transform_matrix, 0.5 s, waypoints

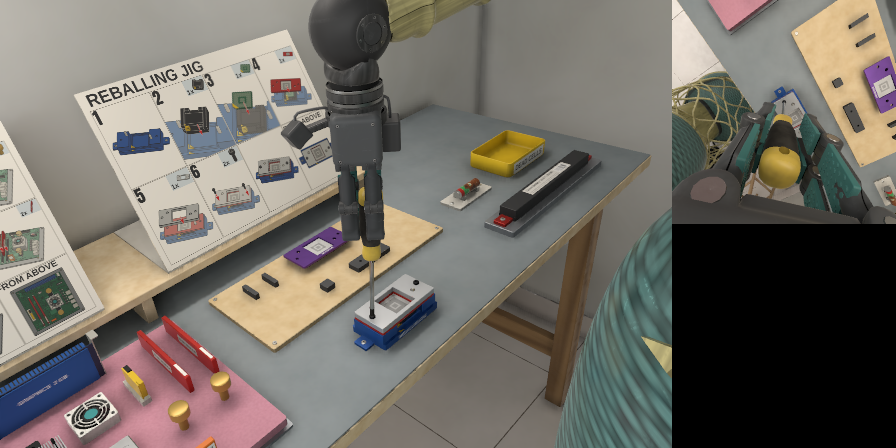R 509 14 202, 0 1 -100, 76 -65 -1, 31. Camera 32 380 570, 70 -48 -53, -60 -79 -9
matrix: 0.648 0.761 -0.003 0.509 0.761 -0.648 0.013 0.014 0.008 -0.011 -1.000 0.202; gripper: 0.031

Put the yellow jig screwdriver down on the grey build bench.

matrix: 0.557 0.831 0.006 0.511 0.831 -0.557 0.022 0.006 0.022 -0.008 -1.000 0.217; gripper: 0.023
